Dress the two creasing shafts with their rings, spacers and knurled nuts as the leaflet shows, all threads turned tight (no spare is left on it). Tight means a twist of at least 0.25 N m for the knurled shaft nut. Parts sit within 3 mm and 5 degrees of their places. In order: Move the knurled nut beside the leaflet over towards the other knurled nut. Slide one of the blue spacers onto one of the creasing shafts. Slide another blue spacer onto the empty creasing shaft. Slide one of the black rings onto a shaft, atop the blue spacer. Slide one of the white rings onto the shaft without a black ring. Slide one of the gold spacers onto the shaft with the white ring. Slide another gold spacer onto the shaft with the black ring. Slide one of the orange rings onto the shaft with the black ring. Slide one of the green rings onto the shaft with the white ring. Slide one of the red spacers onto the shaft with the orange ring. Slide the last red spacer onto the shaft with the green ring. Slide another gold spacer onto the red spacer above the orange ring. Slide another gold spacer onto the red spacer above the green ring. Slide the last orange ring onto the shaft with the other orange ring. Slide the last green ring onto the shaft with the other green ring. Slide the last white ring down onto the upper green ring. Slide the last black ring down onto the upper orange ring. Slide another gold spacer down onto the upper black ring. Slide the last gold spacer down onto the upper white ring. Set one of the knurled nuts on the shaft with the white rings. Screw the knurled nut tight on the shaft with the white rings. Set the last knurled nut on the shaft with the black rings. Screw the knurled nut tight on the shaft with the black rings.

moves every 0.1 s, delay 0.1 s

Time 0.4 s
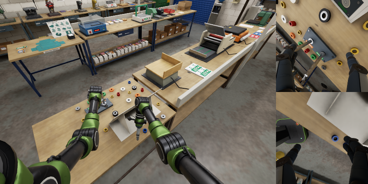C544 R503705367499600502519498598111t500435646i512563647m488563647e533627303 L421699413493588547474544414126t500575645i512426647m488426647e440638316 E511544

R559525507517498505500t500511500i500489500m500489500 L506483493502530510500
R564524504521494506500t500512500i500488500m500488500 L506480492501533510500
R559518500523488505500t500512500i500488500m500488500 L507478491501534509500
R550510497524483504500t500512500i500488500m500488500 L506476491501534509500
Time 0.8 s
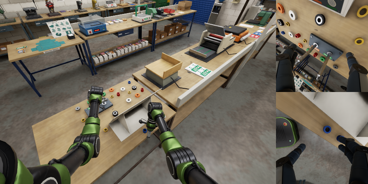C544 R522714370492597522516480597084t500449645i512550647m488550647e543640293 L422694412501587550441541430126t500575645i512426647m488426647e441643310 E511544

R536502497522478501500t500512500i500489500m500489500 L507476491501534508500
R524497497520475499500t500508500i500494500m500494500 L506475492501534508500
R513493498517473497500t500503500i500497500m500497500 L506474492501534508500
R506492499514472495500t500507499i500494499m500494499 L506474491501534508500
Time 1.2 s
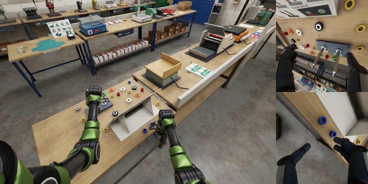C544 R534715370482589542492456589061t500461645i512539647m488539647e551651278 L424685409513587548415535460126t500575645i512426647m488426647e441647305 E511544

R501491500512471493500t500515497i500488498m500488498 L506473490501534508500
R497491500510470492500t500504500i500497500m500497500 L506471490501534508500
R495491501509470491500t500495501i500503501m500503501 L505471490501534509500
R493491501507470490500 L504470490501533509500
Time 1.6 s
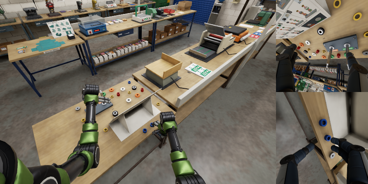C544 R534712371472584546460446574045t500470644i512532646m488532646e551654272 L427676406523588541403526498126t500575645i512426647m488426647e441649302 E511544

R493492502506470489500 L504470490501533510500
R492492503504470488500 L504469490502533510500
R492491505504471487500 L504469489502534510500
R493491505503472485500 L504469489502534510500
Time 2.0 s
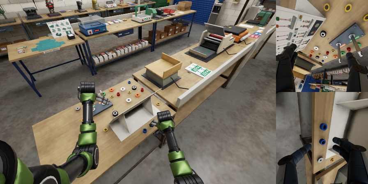C544 R531709372467585541430449550056t500463645i512536647m488536647e550654272 L428666403527591532408515536126t500575645i512426647m488426647e440649301 E511544

R493490506503472484500 L504469489502534510500
R494489507502472483500 L504469489501533510500
R495488508501473482500 L504473489501530509500
R496487509500474481500 L505478491500525507500
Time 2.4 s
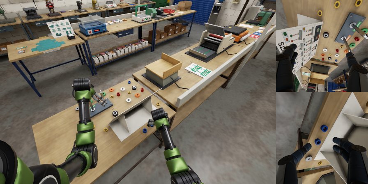C544 R529706374472590533409464522056t500463645i512536647m488536647e547652274 L429656400527594523428504570126t500575645i512426647m488426647e439649301 E511544

R497485511500475480500 L504486493500517505500
R499483511500476479500
R500483511500479480500
R501485509500484483500
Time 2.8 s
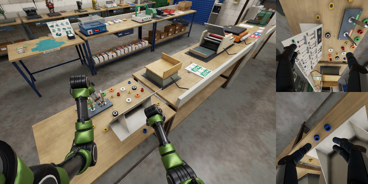C544 R528701378485595526401487493056t500463645i512536647m488536647e543650278 L430652398525595518443500582126t500575645i512426647m488426647e438648303 E511544

R500489506500489488500
R501494503
hold
hold
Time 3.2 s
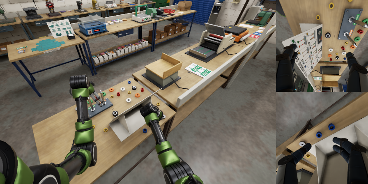C544 R528698380495597524402500480056t500463645i512536647m488536647e541648281 L430652397526595518443500582126t500575645i512426647m488426647e439648303 E511544

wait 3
R501499498 L501498497
R501498497 L502498497
L502498497
hold
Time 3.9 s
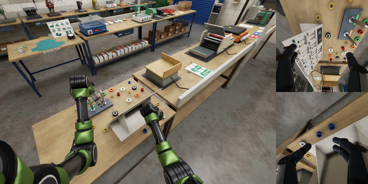C544 R528698380495597524402500480056t500463645i512536647m488536647e540648281 L430652397526595518443500582126t500575645i512426647m488426647e439648303 E511544

hold
hold
R502499500500498500500 L507499495500498499500t500495500i500505500m500505500
R503499503500496500500 L515499489501496499500t500488500i500512500m500512500
R506498507500492500500 L529499480501492497500t500488500i500512500m500512500
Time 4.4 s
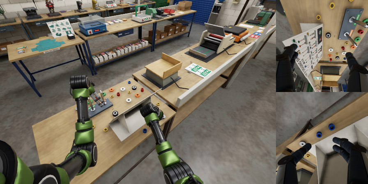C544 R529698380495597524402500479056t500463645i512536647m488536647e541648280 L431652397526595518442500581125t500572646i512430647m488430647e439648302 E511544

R509497510499488500500 L541499471502488497500t500489500i500511500m500511500
R512496513499484500500 L550499465502485496500t500489500i500511500m500511500
R514496514499482500500 L555499462502484495500t500489500i500511500m500511500
R513496515499481501500 L557502461502483494500t500489500i500511500m500511500
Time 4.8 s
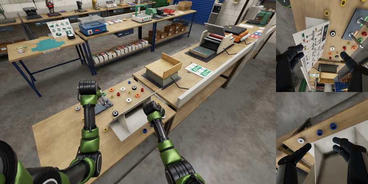C544 R531697384492597522406500465056t500463645i512536647m488536647e542648282 L445652387526593524431501572095t500557646i512445647m488445647e444653295 E511544

R513496516499480501500 L557505461502483494500t500489500i500511500m500511500
R511496516499481501500 L556512462502482494500t500489500i500511500m500511500
R511496514500483500500 L554517463502482494500t500489500i500511500m500511500
R508497511500487500500 L551525465502482494500t500489500i500512500m500512500
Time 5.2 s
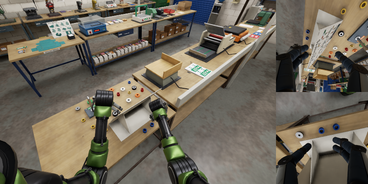C544 R535696390486598517417498445056t500463645i512536647m488536647e545646285 L464654375527591533418504556068t500543646i512458647m488458647e451657283 E511544

R506498506500491500500 L549532466502482494500t500497499i500503499m500503499
R503498503 L545539468502482494500t500488497i500510498m500510498
L542544471502482494500t500497500i500503500m500503500
L537547474502483495500t500488498i500509499m500509499
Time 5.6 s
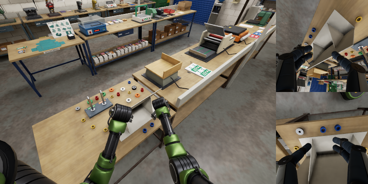C544 R537696393484598515423498437056t500463645i512536647m488536647e546645287 L480665364525588541408509537047t500532644i512468646m488468646e453661269 E511544

L532547478502484495500t500502501i500499501m500499501
L524538483501488496500
L516527488501492497500i500497501m500497501
L509514493500496498500
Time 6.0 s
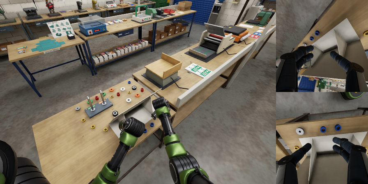C544 R537695393484598516423498437056t500463645i512536647m488536647e546645288 L491680357521586547403513521045t500532645i512469647m488469647e451662261 E511544

L504506496500498499500
hold
hold
hold
B503498500
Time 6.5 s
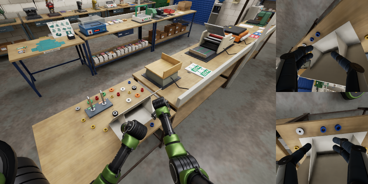C544 R537695393484598516423498437056t500463645i512536647m488536647e546645287 L492683356521585548403514518047t500533645i512469647m488469647e451662260 E511544

B512493500
B525487500
B537481500
B544477500
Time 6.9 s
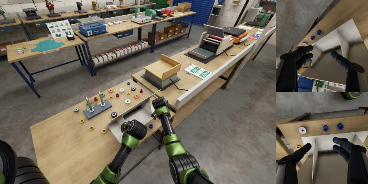C544 R538695395485598516423499437056t500463645i512536647m488536647e547645289 L493682358521585548403514518047t500533645i512469647m488469647e452662261 E511544

L504502504 B546475500
B543477500
B535481500
B523488500
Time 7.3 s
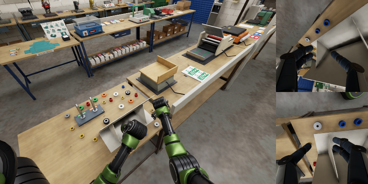C544 R536696392484598515423497437056t500463645i512536647m488536647e543644284 L491683356521586547403514518047t500533645i512469647m488469647e448662256 E511544

hold
hold
hold
hold
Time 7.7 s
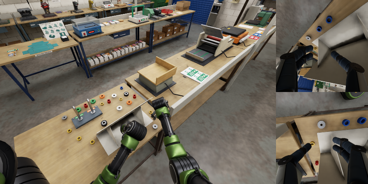C544 R536695392484597516423498437056t500463645i512536647m488536647e546645286 L492683355521585548403514518047t500533645i512469647m488469647e450662259 E511544

hold
hold
hold
hold
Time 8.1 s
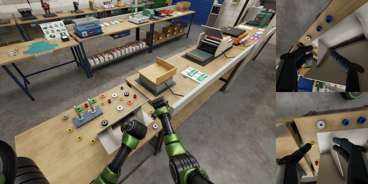C544 R537696393484598515423498437056t500463645i512536647m488536647e546645287 L492683357521585548403514518047t500533645i512469647m488469647e451662260 E511544

hold
hold
hold
hold
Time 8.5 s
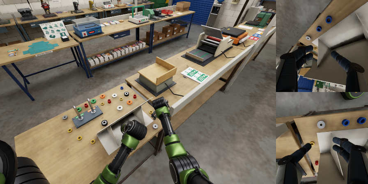C544 R537695393485598516423498437056t500463645i512536647m488536647e546645288 L492683356521585548403514518047t500533645i512469647m488469647e451662260 E511544

hold
R501502499 L501502499
R500508498e500508501 L500508498e500509501
R500517498e500517501 L500517498e500518501
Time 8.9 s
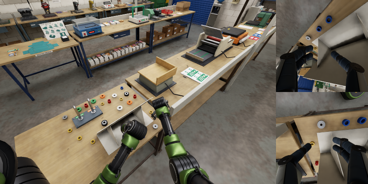C544 R537696393484598516423498437056t500463645i512536647m488536647e546645287 L492683356521585548403514518047t500533645i512469647m488469647e450662260 E511544

R499526498e500524501 L499526498e500525501
R500530499e500525502 L500530499e500527500
R500529500e500525501 L500530500e500526500
R500527499e500525501 L500527499e500526501
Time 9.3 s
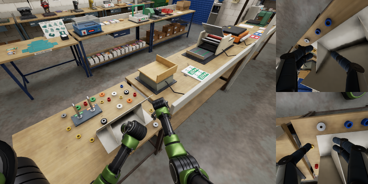C544 R537697393484598516423498437056t500463645i512536647m488536647e546644288 L492684356521585548403514518047t500533645i512469647m488469647e450661260 E511544

R500525499e500525501 L500525499e501526501
R500524498e500525501 L500524498e501526501
R500520499e500525502 L500520499e502526502
R500513499e500519502 L500513499e502520503
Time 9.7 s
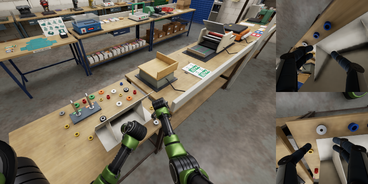C544 R537697393484598516423498437056t500463645i512536647m488536647e546644287 L492684356521585548403514518047t500533645i512469647m488469647e450661259 E511544

hold
hold
hold
R501505498 L500506498
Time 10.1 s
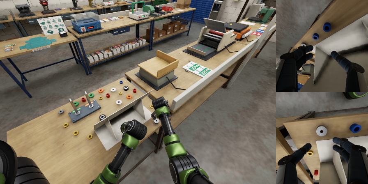C544 R537695393484598516423498437056t500463645i512536647m488536647e546645287 L492683356521585548403514518047t500533645i512469647m488469647e451662260 E511544

R501513498 L500514498
R501526497 L500528499
R501537497t500504500i500496500m500496500 L501541499
R501540497t500505499 L500552499
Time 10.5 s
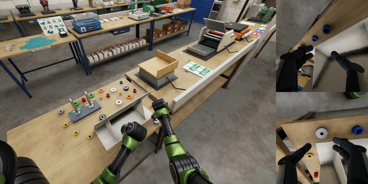C544 R537701393484598516423498437056t500463645i512536647m488536647e546645287 L492689356521585548403514518047t500533645i512469647m488469647e450662259 E511544

R501537497t500503500i500497500m500497500 L500556498t500496500i500504500m500504500
R500527498t500507499i500495499m500495499 L500551498t500497499i500503499m500503499
R500518498500500500500t500503501i500496500m500496500 L500542498t500490498i500508498m500508498
R500509499t500506500i500490500m500490500 L500530499t500498500i500502500m500502500
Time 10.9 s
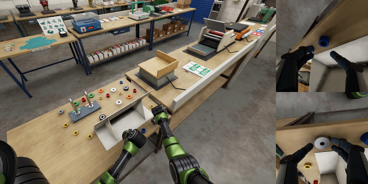C544 R537713392484598515423498437045t500469645i512531646m488531646e546645288 L492707356521585548403514518041t500530645i512472646m488472646e448662256 E511544

R500504499i500496500m500496500 L500520499t500493499i500506499m500506499
Ri500498500m500498500 L500511499t500498501i500505501m500505501
Rt500505499i500496499m500496499 Lt500497501i500504501m500504501
Rt500513496i500490497m500489497 Lt500498501i500503501m500503501
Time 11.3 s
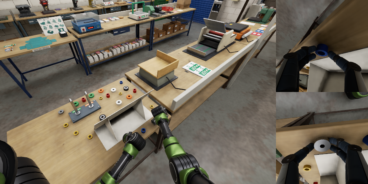C544 R537715392484598515423498437038t500472645i512527647m488527647e546644288 L492714356521585548403514518029t500524645i512478646m488478646e448662256 E511544

Rt500521493i500484495m500483495 Lt500496500i500505500m500505500
Ri500484495m500483495 L500500499t500496500m500501500
Rt500520493i500484496m500483495 Lt500493498i500506498m500506498
R500493499 Lt500485494i500511496m500512496
R501485498 Lt500481492i500514494m500515494
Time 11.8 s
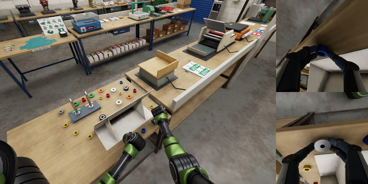C544 R537715392484598515423498437035t500474645i512525646m488526646e546644288 L492714356521585548403514518025t500522646i512480647m488479647e448662256 E511544

R507471494500499500500 Lt500483493i500514495m500512496
R516462488500498500500 L500499499t500483494i500516494m500513496
R528459479500497500500 L500494499t500483493i500517494
R537461472500496500500 L501486498500501500500m500514495
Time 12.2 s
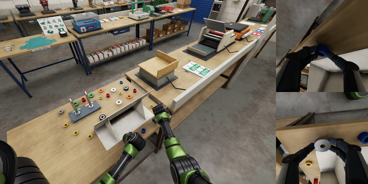C544 R539707391484598515423498436035t500474644i512525646m488526646e547646285 L492714356521585548403514518021t500519644i512480646m488482646e448662256 E511544

R543465467500495500500 L504475496500504500500
R544466466500495500500 L508467493500508500500
R545466466500495500500 L513465490500513500500t500485494m500513495
R545466466500495500500 L517466488500517500500
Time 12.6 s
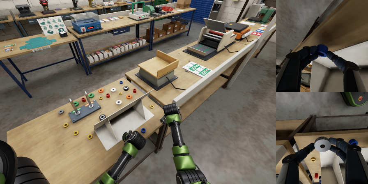C544 R552695381484598515427498432034t500474644i512525646m488526646e553653275 L493707355523585547403514522020t500519644i512480646m488482646e447662255 E511544

R545466466499495500500 L520468486500520500500
R544467466499495500500 L521469486500521500500
R544467466499495500500 L521470485500522500500
R544467467500495500500 L521470485500522500500
